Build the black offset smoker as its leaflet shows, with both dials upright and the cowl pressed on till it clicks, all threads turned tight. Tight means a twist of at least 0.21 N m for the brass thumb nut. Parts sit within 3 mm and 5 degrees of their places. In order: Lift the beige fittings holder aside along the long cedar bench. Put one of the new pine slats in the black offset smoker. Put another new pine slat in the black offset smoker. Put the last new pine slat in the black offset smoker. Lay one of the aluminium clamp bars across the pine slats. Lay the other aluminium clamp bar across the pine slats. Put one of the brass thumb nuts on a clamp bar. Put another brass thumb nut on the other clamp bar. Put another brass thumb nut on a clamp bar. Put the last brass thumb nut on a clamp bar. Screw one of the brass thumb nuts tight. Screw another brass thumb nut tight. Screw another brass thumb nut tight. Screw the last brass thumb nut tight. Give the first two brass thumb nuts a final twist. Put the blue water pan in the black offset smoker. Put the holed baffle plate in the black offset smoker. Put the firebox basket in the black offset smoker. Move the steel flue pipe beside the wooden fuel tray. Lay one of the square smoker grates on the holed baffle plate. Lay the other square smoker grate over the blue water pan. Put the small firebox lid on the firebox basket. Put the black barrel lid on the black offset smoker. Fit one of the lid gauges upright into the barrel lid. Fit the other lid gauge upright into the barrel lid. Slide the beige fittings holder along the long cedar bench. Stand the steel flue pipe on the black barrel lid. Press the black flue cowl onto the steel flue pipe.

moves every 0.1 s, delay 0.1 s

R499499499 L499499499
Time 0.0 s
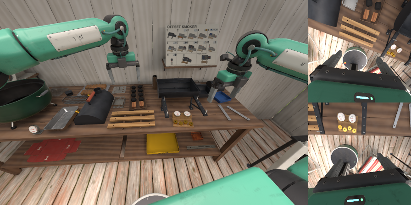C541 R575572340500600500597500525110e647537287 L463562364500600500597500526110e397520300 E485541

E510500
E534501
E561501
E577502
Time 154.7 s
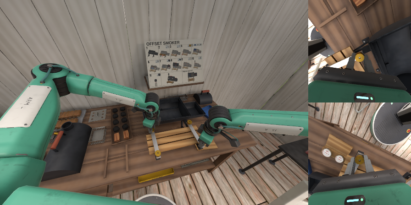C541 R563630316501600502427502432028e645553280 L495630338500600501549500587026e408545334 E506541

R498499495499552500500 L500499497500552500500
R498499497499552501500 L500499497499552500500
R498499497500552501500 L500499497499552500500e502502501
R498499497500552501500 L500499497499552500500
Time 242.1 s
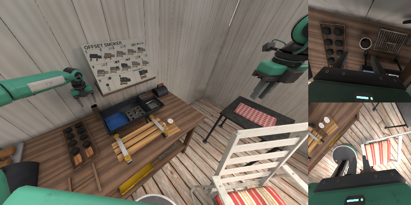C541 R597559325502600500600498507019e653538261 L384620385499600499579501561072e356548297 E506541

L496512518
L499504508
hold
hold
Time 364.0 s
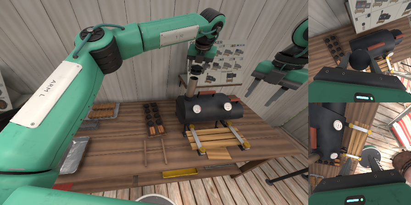C541 R596561323500600499556499417053e653537259 L553557380514593535592501461057e457518328 E506541

L495508493520501491500
L497510494514501493500
L499511497507500496500
L500509499502500499500
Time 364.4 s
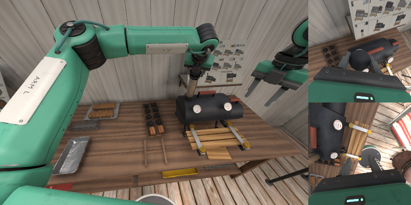C541 R596560323500600499556499417053e653537259 L552560378524580555592500460057e449516329 E506541

L501505501
L501501503
L500499504499500500500
L500499504498500501500
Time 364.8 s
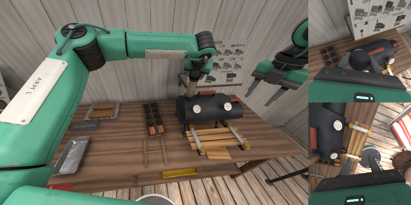C541 R596561323500600499556499417053e653537259 L553563380524579557592500460057e449518330 E506541

L500500502494500503500
L500501501489500505500
L500503501487500506500
L499503500487500506500
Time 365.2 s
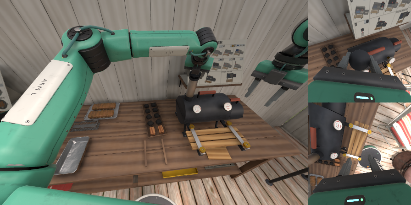C541 R596561323500600499556499417053e653537259 L554564381521585549592501460057e452519330 E506541

L499502499489500505500
L498502498491500504500
L499501498494500502500
hold
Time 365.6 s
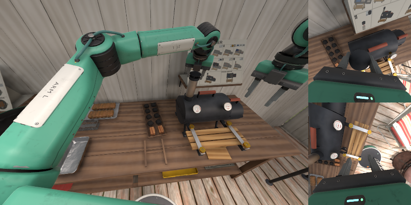C541 R596561323500600499556499417053e653537259 L554566381514593534592501460057e459522330 E506541

hold
hold
L497500498
L497503497
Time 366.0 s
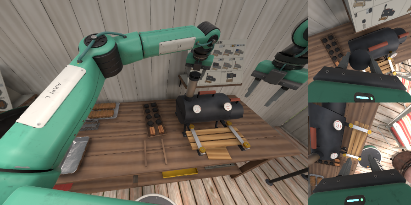C541 R596561323500600499556499417053e653537259 L554566381514594532592500460057e460523330 E506541

L498504498
L498504499
L498504499500499500500
L498505498
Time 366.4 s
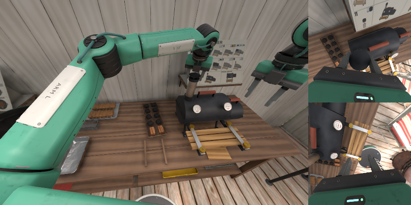C541 R596561323500600499556499417053e653537259 L553568381514594532592500460057e459524330 E506541

hold
hold
L499506500
hold
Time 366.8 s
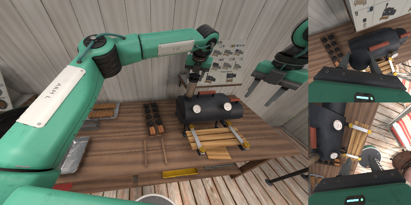C541 R596561323500600499556499417053e653537259 L553568381514594532592500461057e459524331 E506541

hold
L498507499
L499509499
L499511499
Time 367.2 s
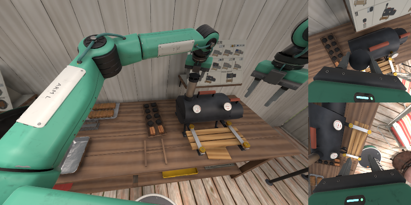C541 R596561323500600499556499417053e653537259 L553568381514594532592500461057e459524331 E506541

L499511499
L499512499
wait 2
L499505499499500501515
L498498499
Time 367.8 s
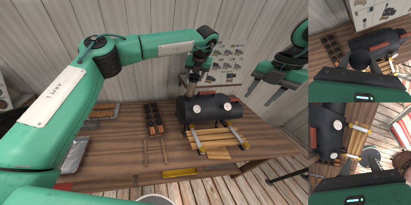C541 R596561324500600499556499417053e653537259 L553569381513594532592501460067e459524331 E506541

L498483499
L497470494
L492468479
L487473465e483478494
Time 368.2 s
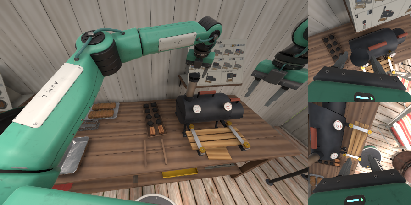C541 R596560323500600499556499417053e653537258 L553561379513594532592501461072e459521329 E506541

L483479457
L483484454500500500497
L483488455500500500497
L484490457
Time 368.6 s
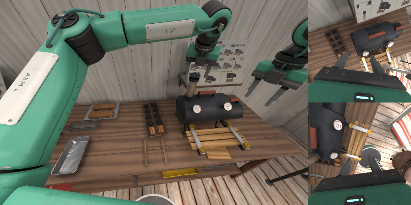C541 R596560323500600499556499417053e653537259 L547552361513594533592501460069e450512327 E506541

L487492464
L490494473499500500500
L494497485
hold
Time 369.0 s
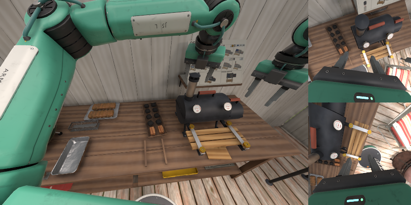C541 R596560323500600499556499417053e653537259 L542550348513594533592501460069e443507325 E506541

hold
hold
hold
hold
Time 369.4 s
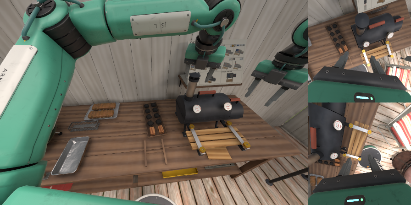C541 R596560323500600499556499417053e653537259 L542550348513594532592501460069e443507325 E506541

hold
hold
hold
hold
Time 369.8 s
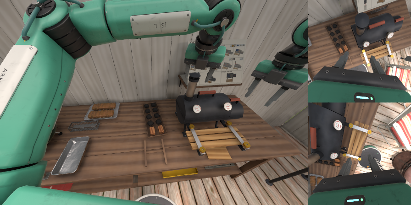C541 R596560323500600499556499417053e653537259 L542550348513594532592501460069e443507325 E506541

hold
hold
hold
hold
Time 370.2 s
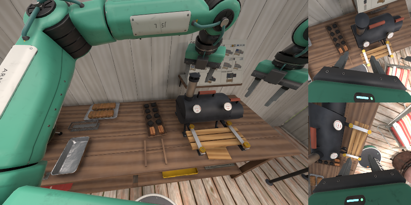C541 R596560323500600499556499417053e653537259 L542550348513594532592501460069e443507325 E506541

done
